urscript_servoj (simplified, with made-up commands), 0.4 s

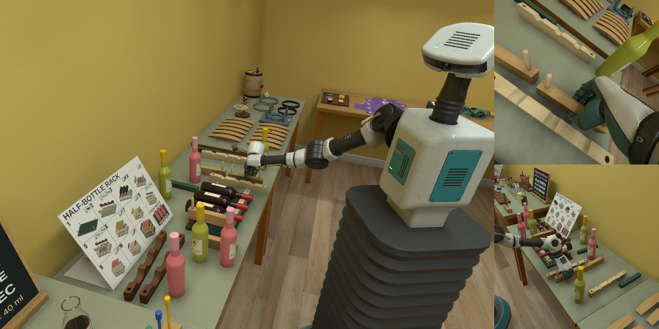R joints 26 38 36 2 -59 93, 384 -694 41, 19 5 -98, -28 -95 -10, 24, tips 15 27 124, 21 67 125, 4 65 125, -12 66 122, -27 68 109. Torso joints 441. Base. Camera 625 714 902, -15 -86 -48, -99 13 7
servoj([0.4486, 0.6610, 0.6311, 0.0402, -1.0220, 1.6301])
rq_move(190)
set_thumb([0.015, 0.027, 0.124])
set_index([0.021, 0.067, 0.125])
set_middle([0.004, 0.065, 0.125])
set_ring([-0.012, 0.066, 0.122])
set_little([-0.027, 0.068, 0.109])
set_torso([0.441])
set_base([0.000, 0.000, 0.0000])

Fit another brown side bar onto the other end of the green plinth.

servoj([0.4439, 0.6608, 0.6412, 0.0413, -1.0282, 1.6326])
rq_move(208)
set_thumb([0.015, 0.032, 0.123])
set_index([0.021, 0.061, 0.124])
set_middle([0.004, 0.062, 0.124])
set_ring([-0.012, 0.060, 0.122])
set_little([-0.027, 0.061, 0.109])
